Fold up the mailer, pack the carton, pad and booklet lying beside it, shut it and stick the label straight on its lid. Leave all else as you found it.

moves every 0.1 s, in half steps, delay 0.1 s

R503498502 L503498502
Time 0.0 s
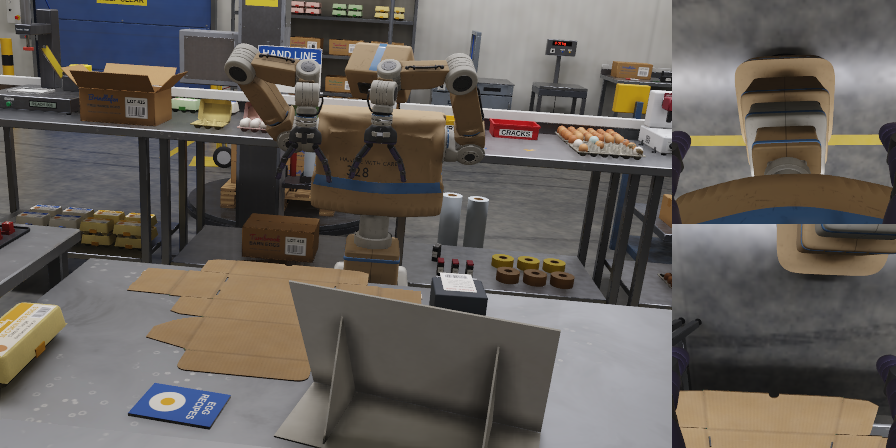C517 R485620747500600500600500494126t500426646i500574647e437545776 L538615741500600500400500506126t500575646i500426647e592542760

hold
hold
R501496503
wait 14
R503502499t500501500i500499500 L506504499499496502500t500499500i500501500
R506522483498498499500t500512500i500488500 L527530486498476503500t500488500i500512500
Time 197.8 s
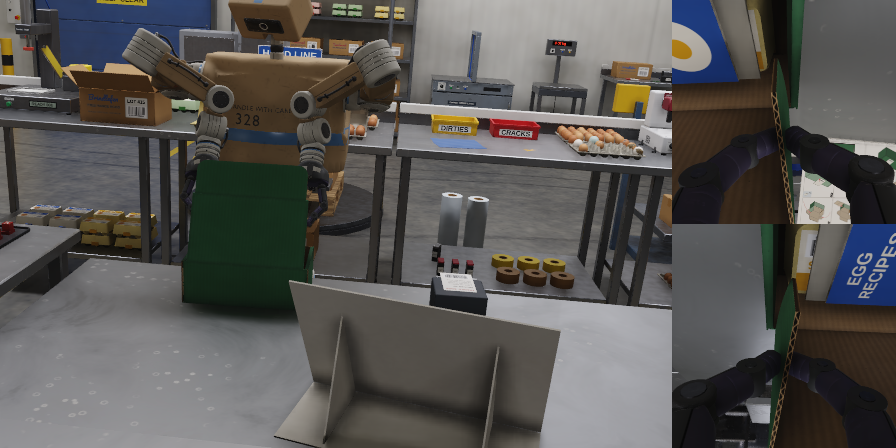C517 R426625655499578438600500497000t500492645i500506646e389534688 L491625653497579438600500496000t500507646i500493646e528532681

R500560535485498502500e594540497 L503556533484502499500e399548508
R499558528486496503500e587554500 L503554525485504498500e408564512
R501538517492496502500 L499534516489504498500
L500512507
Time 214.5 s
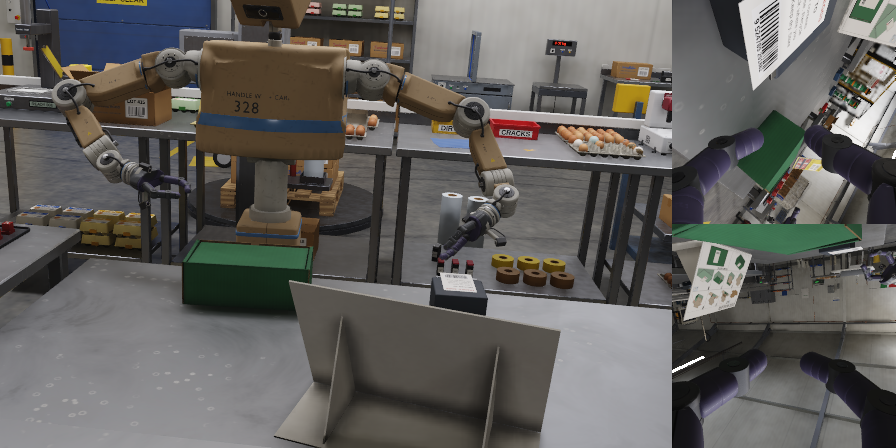C517 R412616671586511450551486585023t500480646i500519646e322574743 L581642662432541439505419441027t500522646i500478646e598571739

L558518531475482480500e479558522
L519506512e487530506
Le496510502
L494498499499498502500
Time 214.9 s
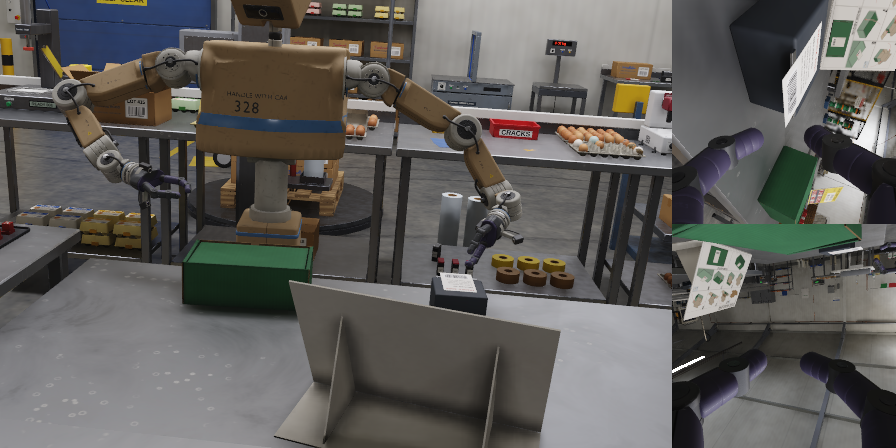C517 R412616671586511450552486585023t500480646i500519646e322574743 L595646668446538425497410457027t500522646i500478646e595581744

hold
hold
L499496502
hold
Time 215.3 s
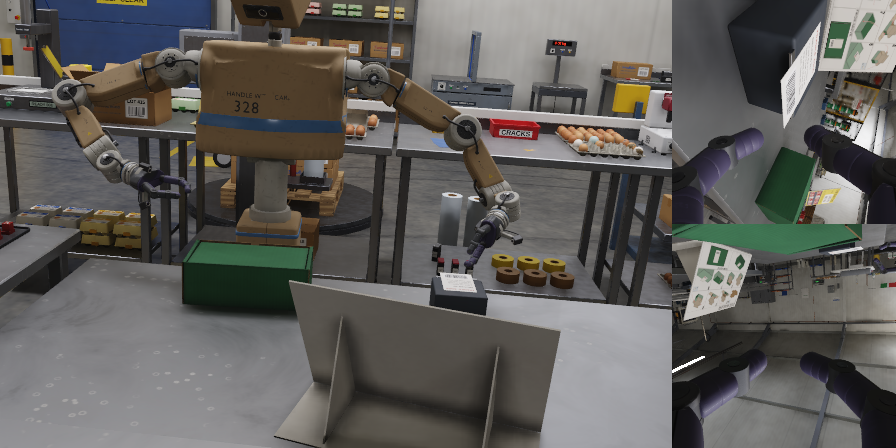C517 R412616671586511450551486585023t500480646i500519646e322574743 L594646668446537424498409458027t500522646i500478646e595581745

L497496501
L496494500
hold
hold
hold
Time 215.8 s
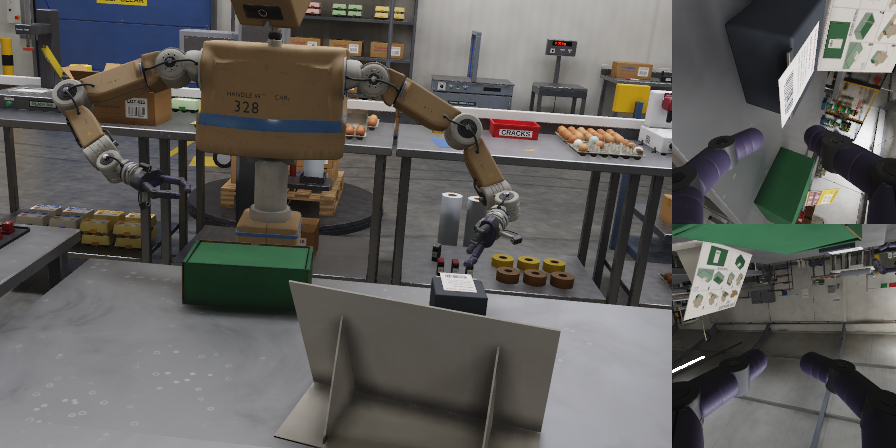C517 R412616671586511450552486585023t500480646i500519646e322574743 L594646667446537424498409458027t500522646i500478646e595580744

L481510477
L464520452
L460522447
L467518458
